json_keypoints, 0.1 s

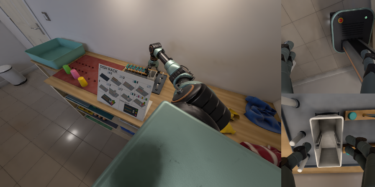R 458 -658 953, 0 0 -100, 96 27 0, 67, tips 0 -43 146, 12 41 147, -12 41 147. L 146 259 788, -5 -4 -100, -16 -99 4, 126, tips 0 75 145, 12 -74 147, -12 -74 147. Base. Head -50 51. Camera 100 -60 1522, 40 -48 -78, -77 -64 0
{"right": {"points": [458.3, -657.7, 1073.2, 416.6, -669.2, 953.1, 500.3, -646.1, 953.2], "thumb": [0.0, -42.5, 145.7], "index": [11.5, 41.4, 146.7], "middle": [-11.5, 41.3, 146.7]}, "left": {"points": [151.9, 262.8, 907.6, 134.3, 186.5, 791.0, 156.9, 330.6, 784.7], "thumb": [0.0, 75.1, 145.4], "index": [11.5, -74.1, 146.5], "middle": [-11.5, -74.1, 146.5]}, "base": [0.0, 0.0, 0.000], "head": [-0.879, 0.889]}

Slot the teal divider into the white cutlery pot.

{"right": {"points": [458.3, -657.8, 1088.2, 416.2, -669.3, 968.1, 500.7, -645.9, 968.3], "thumb": [0.0, -42.8, 145.8], "index": [11.5, 41.8, 146.7], "middle": [-11.5, 41.7, 146.7]}, "left": {"points": [151.9, 262.8, 907.6, 134.2, 186.4, 791.1, 156.9, 330.6, 784.6]}, "head": [-0.878, 0.889]}
